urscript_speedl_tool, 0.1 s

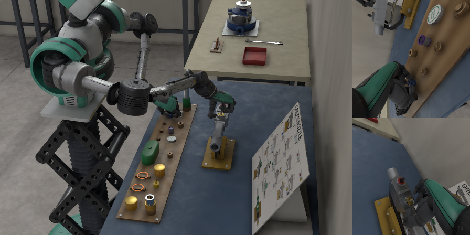R 145 1015 1634, 5 100 0, 89 -4 45, 29, tips 16 17 107, 16 76 107, 6 44 73, -10 40 63, -22 39 58. L -54 1158 1875, 18 87 46, -94 2 34, 5, tips 17 -31 106, 18 -59 107, 6 -43 73, -10 -41 65, -22 -39 58. Base. Camera 1969, -2 53 85, 100 3 0

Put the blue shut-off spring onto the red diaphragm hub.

speedl(in_tool([0.000, 0.000, 0.000, 0.00, 0.00, 0.00]), a=5) # right
rq_move(181) # right
set_thumb([0.000, 0.000, 0.000]) # right
set_index([0.000, 0.000, 0.000]) # right
set_middle([0.000, 0.000, 0.000]) # right
set_ring([0.000, 0.000, 0.011]) # right
set_little([0.009, -0.001, 0.012]) # right
speedl(in_tool([0.000, 0.000, 0.000, 0.00, 0.00, 0.00]), a=5) # left
rq_move(254) # left
set_thumb([0.000, 0.000, 0.000]) # left
set_index([0.000, 0.000, 0.000]) # left
set_middle([0.000, -0.001, -0.016]) # left
set_ring([0.000, 0.000, -0.015]) # left
set_little([0.000, 0.000, 0.000]) # left
set_base([0.000, 0.000, 0.00])
